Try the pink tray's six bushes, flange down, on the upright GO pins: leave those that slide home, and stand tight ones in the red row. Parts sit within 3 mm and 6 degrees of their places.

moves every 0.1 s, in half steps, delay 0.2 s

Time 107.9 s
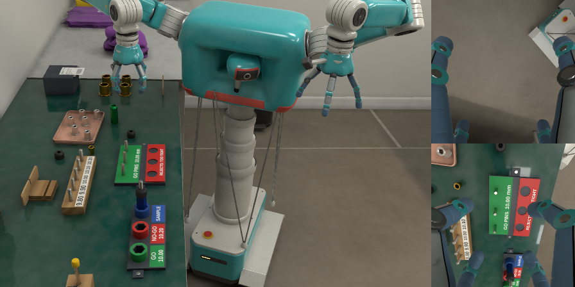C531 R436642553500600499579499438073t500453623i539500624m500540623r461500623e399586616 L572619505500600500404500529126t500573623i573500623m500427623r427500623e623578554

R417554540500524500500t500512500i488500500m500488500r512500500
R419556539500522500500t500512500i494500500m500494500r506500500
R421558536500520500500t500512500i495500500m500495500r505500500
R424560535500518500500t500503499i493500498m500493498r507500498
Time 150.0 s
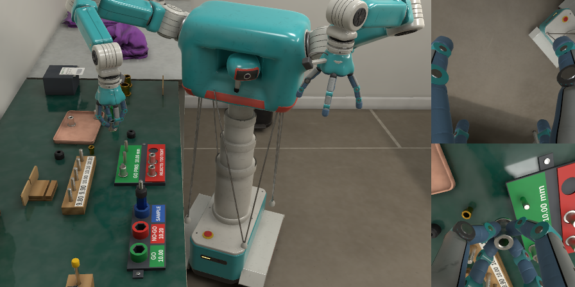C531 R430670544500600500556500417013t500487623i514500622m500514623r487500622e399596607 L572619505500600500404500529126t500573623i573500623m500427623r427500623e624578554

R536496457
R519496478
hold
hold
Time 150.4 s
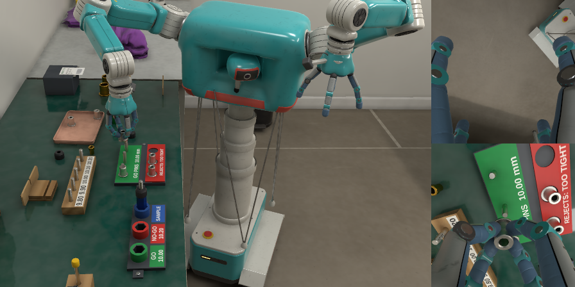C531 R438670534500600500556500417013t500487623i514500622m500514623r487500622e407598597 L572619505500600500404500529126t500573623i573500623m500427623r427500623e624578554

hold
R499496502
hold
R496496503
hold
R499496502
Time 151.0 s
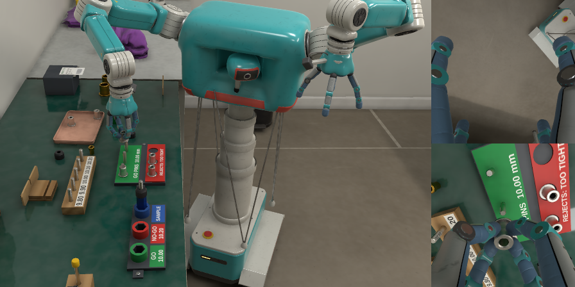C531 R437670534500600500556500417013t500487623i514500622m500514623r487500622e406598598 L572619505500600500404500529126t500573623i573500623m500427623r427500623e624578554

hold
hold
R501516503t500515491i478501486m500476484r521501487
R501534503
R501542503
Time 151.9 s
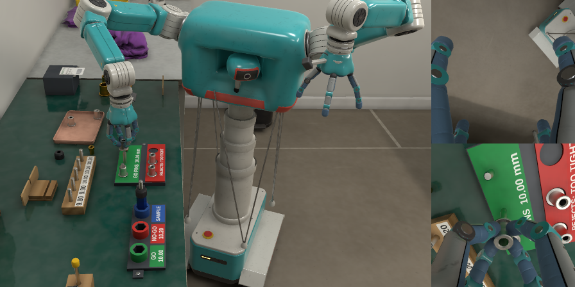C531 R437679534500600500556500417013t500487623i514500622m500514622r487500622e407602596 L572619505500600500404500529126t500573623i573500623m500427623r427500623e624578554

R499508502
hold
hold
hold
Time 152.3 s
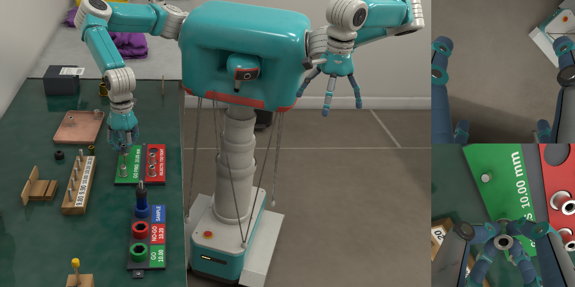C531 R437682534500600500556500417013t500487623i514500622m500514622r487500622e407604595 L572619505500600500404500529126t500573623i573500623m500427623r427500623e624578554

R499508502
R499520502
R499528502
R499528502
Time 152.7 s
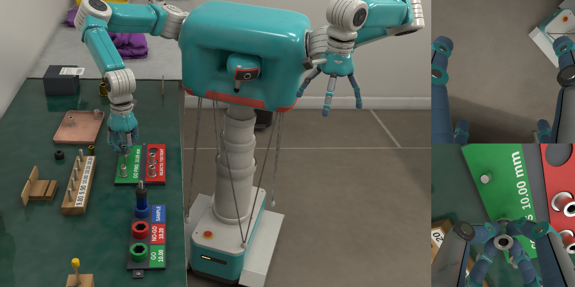C531 R437685534501600500556500417013t500487623i514500622m500514622r487500622e407605595 L572619505500600500404500529126t500573623i573500623m500427623r427500623e624578554

R499524502
R499516502
R499508502
hold
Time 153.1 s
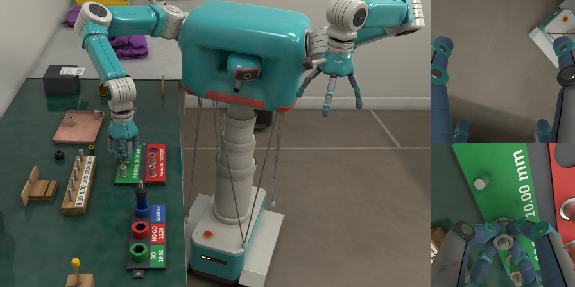C531 R437690534501600500556500417013t500487623i514500622m500514622r487500622e407608594 L572619505500600500404500529126t500573623i573500623m500427623r427500623e624578554

hold
Rt500508496i488501494m500487493r511501494
R501496503t500499500i499500500m500499500r501500500
Rt500499500i501500500m500501500r499500500
Rt500498500i502500500m500502500r498500500
Rt500497499i503500499m500503499r497500499
R500494500t500494500i506500500m500506500r494500500
R500472500
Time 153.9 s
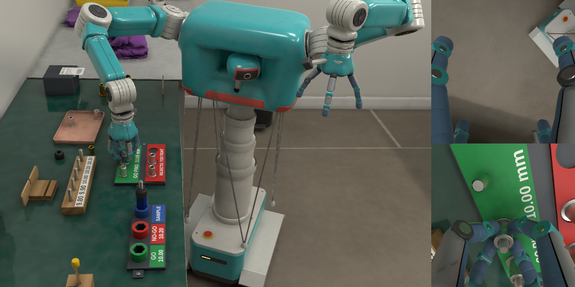C531 R437690534500600500556500417019t500485623i516500623m500517623r484500623e407608594 L572619505500600500404500529126t500573623i573500623m500427623r427500623e624578554

R500446504
R493424519t500498500m500501500e488458525
R484416534e480446542
R470432559e465454561
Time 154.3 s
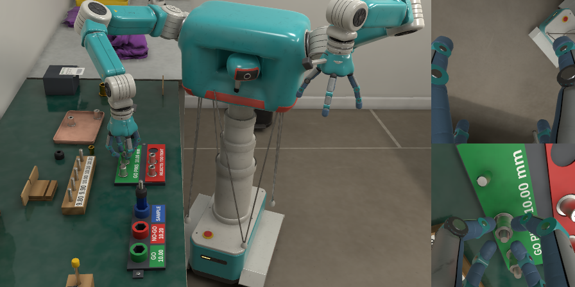C531 R437683535500600500556500417029t500479623i521500623m500522623r479500623e405603597 L572619505500600500404500529126t500573623i573500623m500427623r427500623e624578554

R457456581500502500500
R450476591
R450488596502502501500
R452496597502502501500
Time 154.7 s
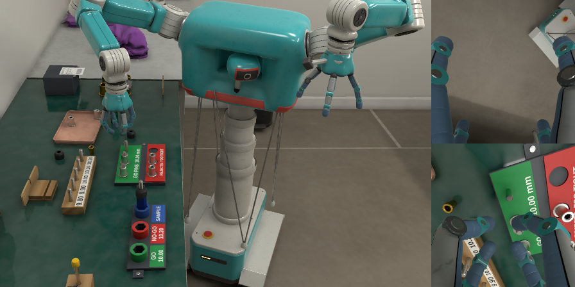C531 R429671548500600499555499416030t500478623i522500623m500522623r479500623e396595613 L572619505500600501404500529126t500573623i573500623m500427623r427500623e624578554

R450498596500504500500
R448498595
R448498595500502500500
R450500596502502501500
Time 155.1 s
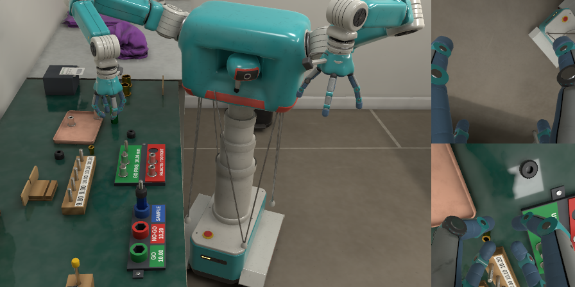C531 R418670569500600499553499415030t500478623i522500623m500522623r479500623e387596635 L572619505500600501404500529126t500573623i573500623m500427623r427500623e624578554

R451500594502502501500
R451504594
R453510590500502500500
R464518571
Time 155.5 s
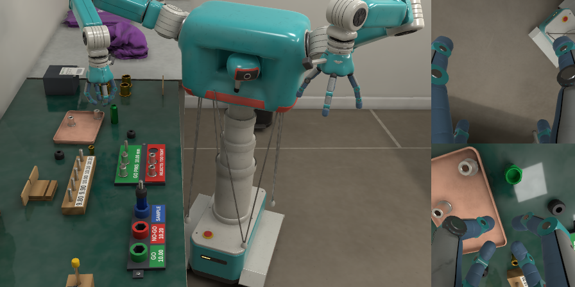C531 R408671589500600500552500415030t500478623i522500623m500522623r479500623e385599659 L572619505500600501404500529126t500573623i573500623m500427623r427500623e624578554

R475524548
R487516523
hold
hold
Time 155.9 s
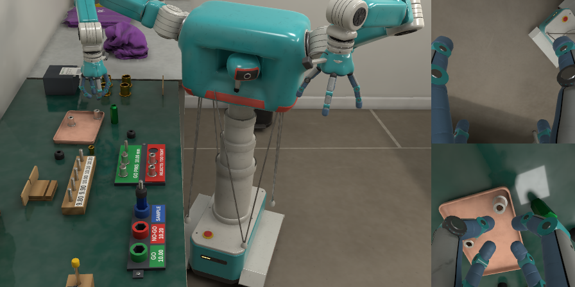C531 R400675603500600500552500414030t500478623i522500623m500522623r479500623e387602672 L572619505500600500404500529126t500573623i573500623m500427623r427500623e624578554

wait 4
R502498501
hold
hold
hold
R500520500
R498544499
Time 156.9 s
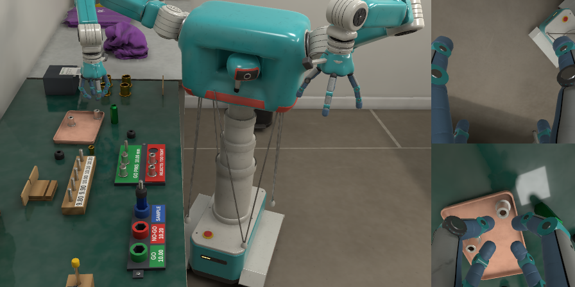C531 R401675603500600500551500414030t500478623i522500623m500522623r479500623e387602671 L572619505500600500404500529126t500573623i573500623m500427623r427500623e624578554

R497558501
R499560502
R499546502
R500528500
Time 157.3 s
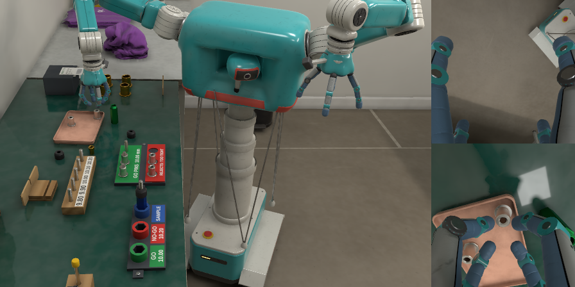C531 R400685603500600500552500414030t500478623i522500623m500522623r479500623e385602667 L572619505500600500404500529126t500573623i573500623m500427623r427500623e624578554

R500514500
R501506503t500504500i496500500m500496500r504500500
R501502503i495500500
Rt500505500i495500500m500495500r504500500
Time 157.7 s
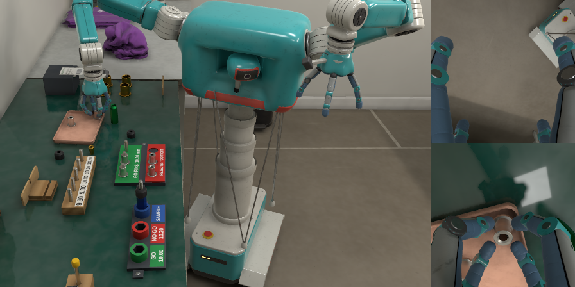C531 R400691603500600500552500414030t500478623i522500623m500522623r479500623e385603665 L572619505500600500404500529126t500573623i573500623m500427623r427500623e624578554

R500500500t500504500i495500500m500495500r505500500
R500498500t500504500i495500500m500495500r505500500
Rt500505500i495500500m500495500r505500500
Rt500501500i498500500m500499500r501500500
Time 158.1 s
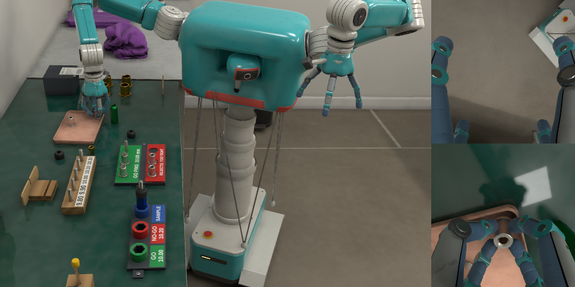C531 R400692603500600500552500414019t500484623i516500623m500516623r484500623e385603664 L572619505500600500404500529126t500573623i573500623m500427623r427500623e624578554

Rt500506497i490500495m500490495r510500495
Rt500512493i481500489m500481489r518500489
R500496500t500516489i475500483m500476484r524500484
R502484501t500516490i476500484m500477485r523500485
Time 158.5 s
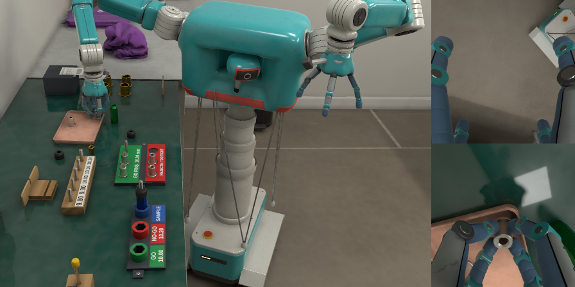C531 R400692603500600500552500414015t500486623i514500624m500514623r486500623e385603664 L572619505500600500404500529126t500573623i573500623m500427623r427500623e624578554

R501470503t500515491i477500485r522500486
R501458503m500478486
R500456500
R500470500
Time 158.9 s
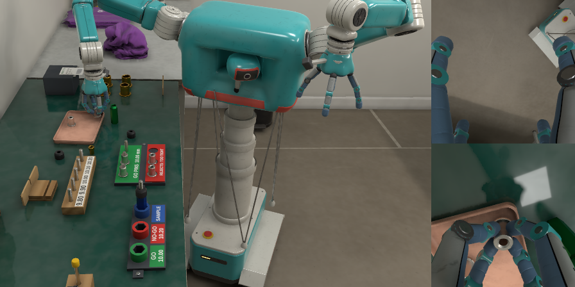C531 R400688603500600500551500414014t500486622i514500623m500513622r487500622e385602667 L572619505500600500404500529126t500573623i573500623m500427623r427500623e624578554

hold
hold
hold
R504470495
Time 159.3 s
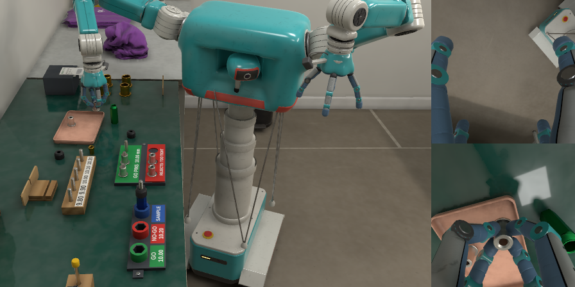C531 R400683603500600500552500414014t500486622i514500623m500513622r487500622e386602668 L572619505500600500404500529126t500573623i573500623m500427623r427500623e624578554

R512442484
R530438459
R544450435501498498500e493480426
R554468419e497474399
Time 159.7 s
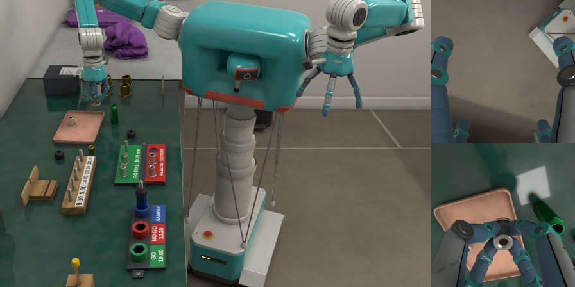C531 R403675598500600500551500414014t500486622i514500623m500513622r487500622e385601666 L572619505500600500404500529126t500573623i573500623m500427623r427500623e624578554

R559480413500498500500
R561492414499496502500
R559496413
R559498413500498500500
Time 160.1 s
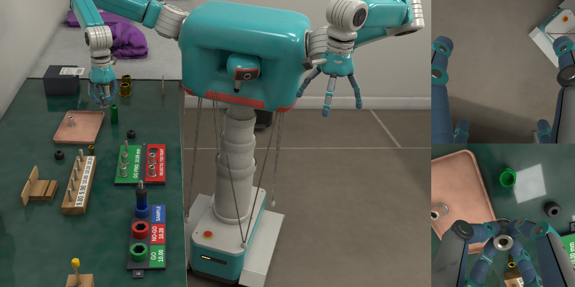C531 R415670580500600500553500416014t500486622i514500623m500513622r487500622e386596643 L572619505500600500404500529126t500573623i573500623m500427623r427500623e624578554

R559496413498498499500e534492396
R558496415498496499500e538494405
R556496420e542498411
R547496434e538502429
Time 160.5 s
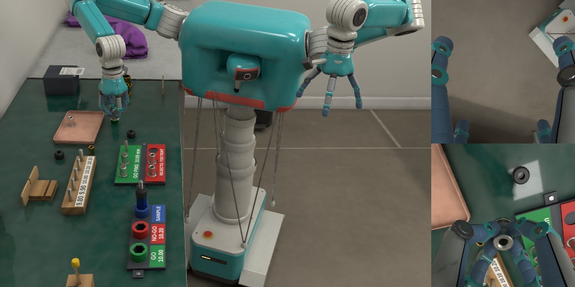C531 R428670561500600500555500417014t500486622i514500623m500513622r487500622e393594620 L572619505500600500404500529126t500573623i573500623m500427623r427500623e624578554

R534496452e530502450
R517496477
R505496494
hold
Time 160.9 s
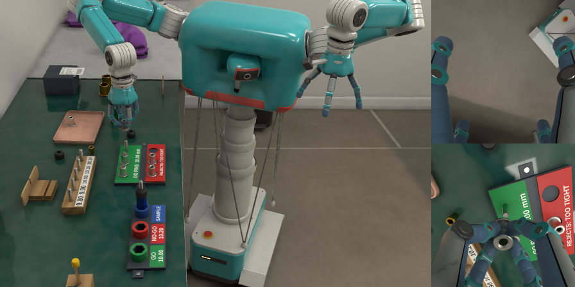C531 R436671549500600500555500417014t500486622i514500623m500513622r487500622e399595608 L572619505500600500404500529126t500573623i573500623m500427623r427500623e624578554

hold
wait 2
R500496504
R500496504
hold
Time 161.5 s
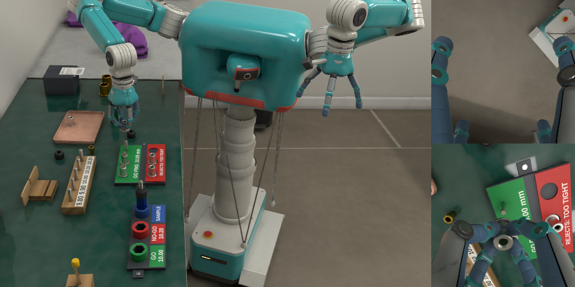C531 R436671549500600500556500417014t500486622i514500623m500513622r487500622e399595608 L572619505500600500404500529126t500573623i573500623m500427623r427500623e624578554

hold
R501516503
R502536501
R502542501
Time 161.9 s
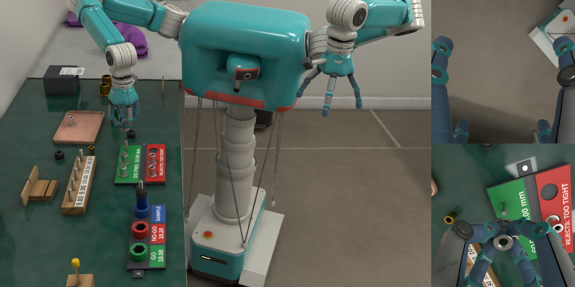C531 R436672550500600500556500417014t500486622i514500623m500513622r487500622e399595608 L572619505500600500404500529126t500573623i573500623m500427623r427500623e624578554

R500536500
R502526501
R501516503
R499510502
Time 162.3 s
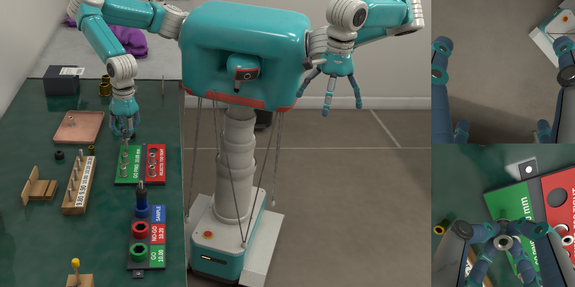C531 R436680550500600500556500417014t500486622i514500623m500513622r487500622e399599606 L572619505500600500404500529126t500573623i573500623m500427623r427500623e624578554

R499508502
R499506502
hold
hold
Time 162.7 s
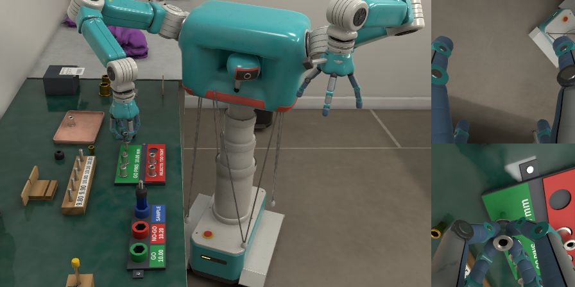C531 R436682550500600500556499417013t500486622i513500623m500513622r487500622e399600606 L572619505500600500404500529126t500573623i573500623m500427623r427500623e624578554

R501490503
R507474503
R533470505e514478493
R560476509
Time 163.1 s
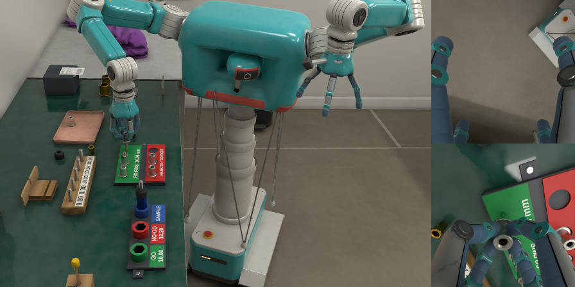C531 R436680550500600500556500417013t500486622i513500623m500513622r487500622e399599606 L572619505500600501404500529126t500573623i573500623m500427623r427500623e624578554

R573492510
R573510510
R560530509
R544544505
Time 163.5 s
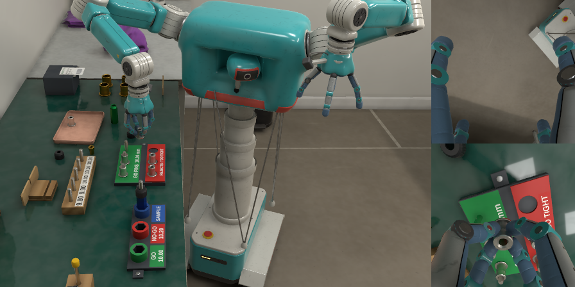C531 R450679551500600500556500417013t500486622i513500623m500513622r487500622e405597600 L572619505500600500404500529126t500573623i573500623m500427623r427500623e624578554

R522546504
R508536502
R501518503
hold
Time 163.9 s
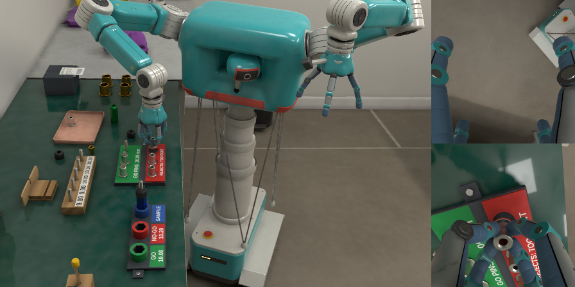C531 R456688552500600500555500417013t500486622i513500623m500513622r487500622e408602595 L572619505500600500404500529126t500573623i573500623m500427623r427500623e624578554

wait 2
R500498500
R500500500
R500506500
R501510503e504500495
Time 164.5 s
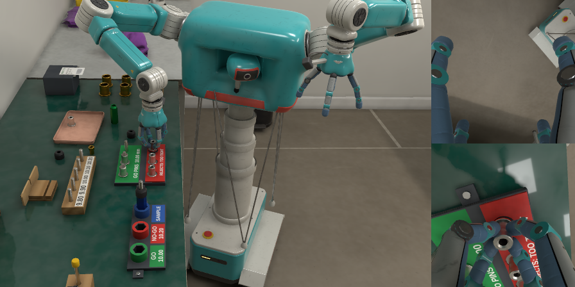C531 R456689552500600500555500417013t500486622i513500623m500513622r487500622e408602595 L572619505500600500404500529126t500573623i573500623m500427623r427500623e624578554

R501506503
hold
hold
hold
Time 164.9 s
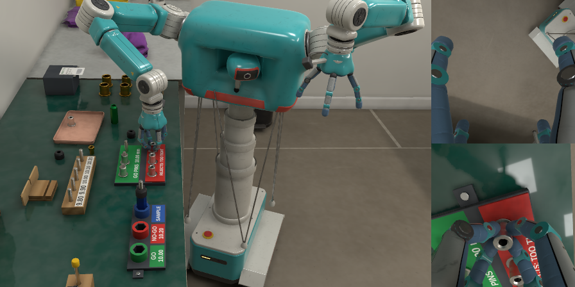C531 R456691552500600500556500417013t500486622i513500623m500513622r487500622e408602594 L572619505500600500404500529126t500573623i573500623m500427623r427500623e624578554

Rt500508496i488500494m500488494r511500494
Rt500501500i499500500m500499500r501500500
R499498502t500499500i501500500m500501500r499500500
Rt500497500i502500500m500502500r498500500
Rt500496499i503500499m500503499r497500499
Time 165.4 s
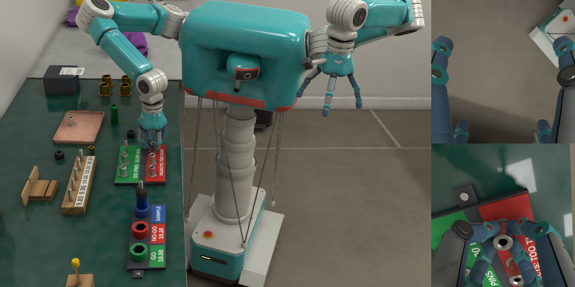C531 R456691552500600500556500417017t500485623i515500623m500515623r485500623e408602594 L572619505500600500404500529126t500573623i573500623m500427623r427500623e624578554

R501494503t500495500i506500500m500505500r495500500
R502470501m500505500r495500500
R496442503t500497501r496500501
R481420511
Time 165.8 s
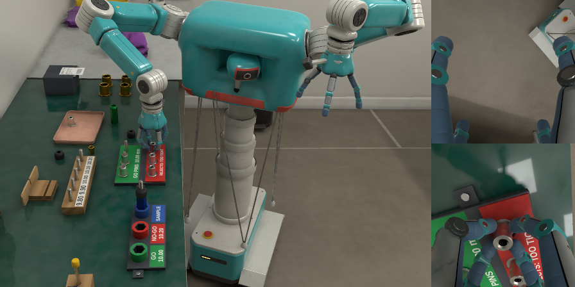C531 R456689552500600500555500417026t500480622i520500623m500519623r481500622e408601595 L572619505500600500404500529126t500573623i573500623m500427623r427500623e624578554

R461414521
R435432535
R414460546m500501500r499500500e447480583
R401480550e449490589
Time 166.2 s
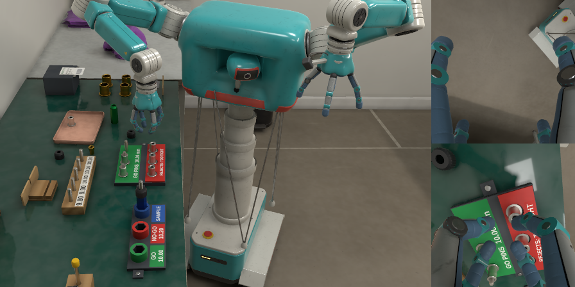C531 R448673556500600500555500417029t500479623i522500623m500521623r479500623e401594606 L572619505500600500404500529126t500573623i573500623m500427623r427500623e624578554

R398490551
R400496552
R400500552
R399498549
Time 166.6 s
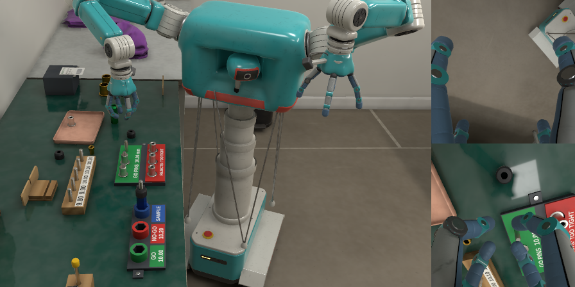C531 R426670567500600500556500417030t500478623i522500623m500522623r478500623e390594626 L572619505500600500404500529126t500573623i573500623m500427623r427500623e624578554

R398498551
R401498550
R401500550
R401502550
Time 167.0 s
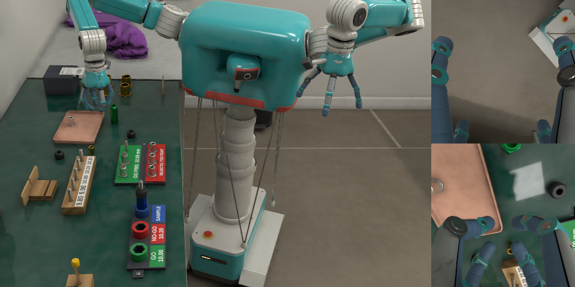C531 R404671578500600500555500417030t500478623i522500623m500522623r478500623e385598645 L572619505500600500404500529126t500573623i573500623m500427623r427500623e624578554

R402508548
R425518537
R448524526
R473516514
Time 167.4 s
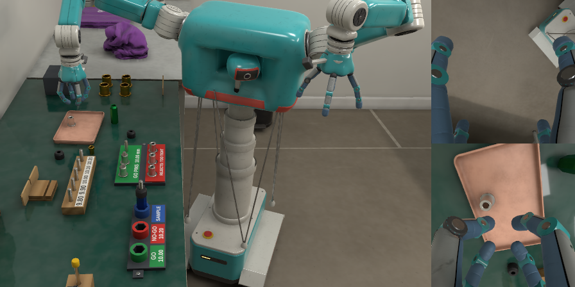C531 R385673588500600500555500417030t500478623i522500623m500522623r478500623e384600658 L572619505500600500404500529126t500573623i573500623m500427623r427500623e624578554

hold
R500498500500500500500
R502498501
R502502501
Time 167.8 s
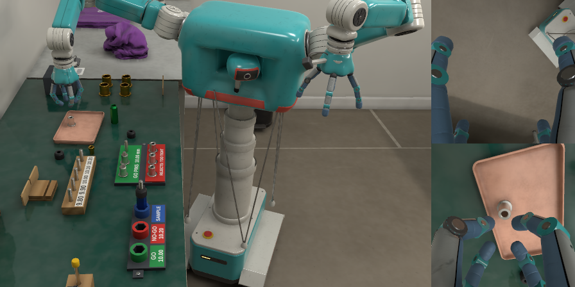C531 R381675589500600500556500417030t500478623i522500623m500522623r478500623e384601659 L572619505500600500404500529126t500573623i573500623m500427623r427500623e624578554

R502520501
R501540498e498502481
R501554498e498502477
R501556498
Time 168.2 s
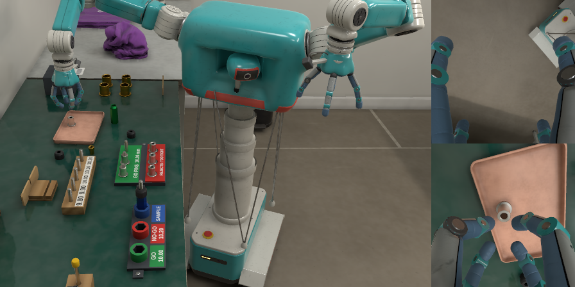C531 R381680589500600500556500417030t500478623i522500623m500522623r478500623e384601657 L572619505500600500404500529126t500573623i573500623m500427623r427500623e624578554

R501548503
R499530502
R500514500
R502506501t500504500i496500500m500497500r504500500
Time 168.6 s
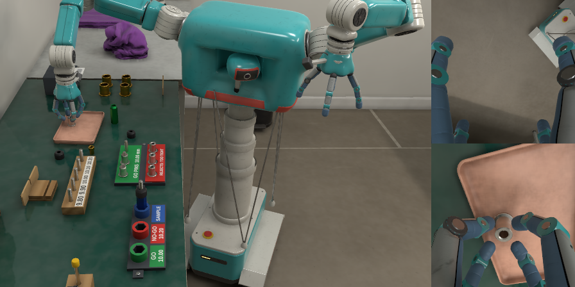C531 R381691589500600500556500417030t500478623i522500623m500522623r478500623e383603653 L572619505500600500404500529126t500573623i573500623m500427623r427500623e624578554

Rt500505500i495500500m500496500r505500500
R499500502t500505500i495500500r505500500
R500498500t500505500i495500500m500496500r505500500
Rt500505500i495500500m500496500r505500500
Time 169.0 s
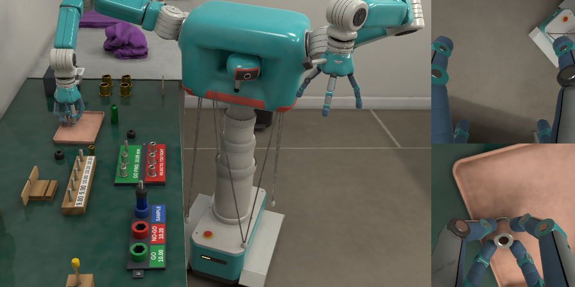C531 R381692589500600500556500417022t500483623i518500623m500519623r482500623e383603653 L572619505500600500404500529126t500573623i573500623m500427623r427500623e624578554

Rt500505500i494500500m500496501r505500500
Rt500501500i499500500m500496501r503500500
Rt500504497i493500496m500494497r507500496
Rt500511493i483500490m500485491r516500491
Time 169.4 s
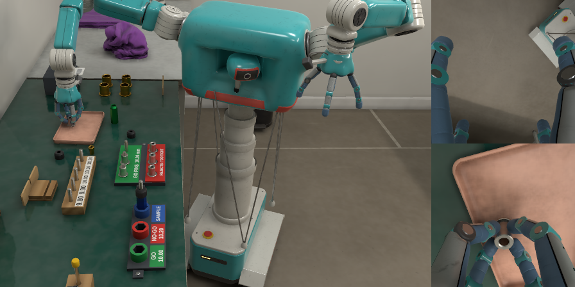C531 R381692589500600500556500417017t500486624i515500624m500516624r485500624e383603652 L572619505500600500404500529126t500573623i573500623m500427623r427500623e624578554

R501496503t500517490i476500484m500478485r523500485
R501484503i476500484m500478485r523500485
R499470502i476500485m500478486
R500458500m500479487
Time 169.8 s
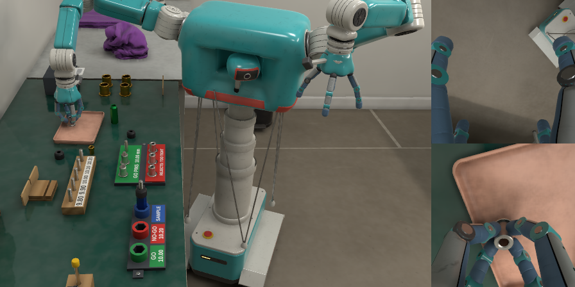C531 R381691589500600500556500417014t500487623i513500623m500514622r487500623e383603653 L572619505500600500404500529126t500573623i573500623m500427623r427500623e624578554

R502456501
R502470501
hold
hold
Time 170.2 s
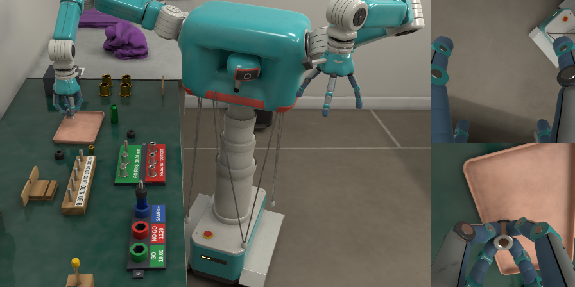C531 R381684589500600500556500417013t500487623i513500623m500514622r487500622e384602656 L572619505500600500404500529126t500573623i573500623m500427623r427500623e624578554

hold
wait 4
R509468495
R521440488
R546434469
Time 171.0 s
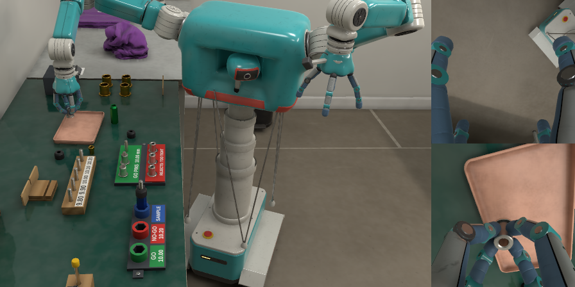C531 R381683589500600500556500417013t500487623i513500623m500514622r487500622e384601656 L572619505500600500404500529126t500573623i573500623m500427623r427500623e624578554

R569448453
R586468441e507480435
R589484438e511480421
R589492438e514486414
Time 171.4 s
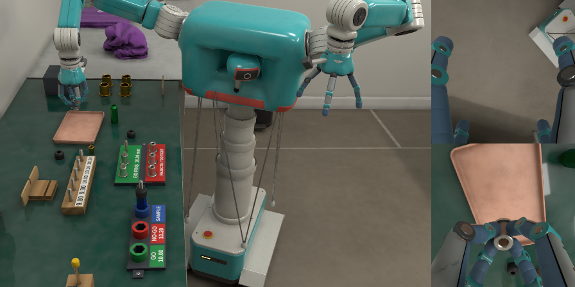C531 R393671580500600500556500417013t500487623i513500623m500514622r487500622e385598648 L572619505500600500404500529126t500573623i573500623m500427623r427500623e624578554

R591496439i477499486r523499486e520488412
R590498436
R590496436
R591496439
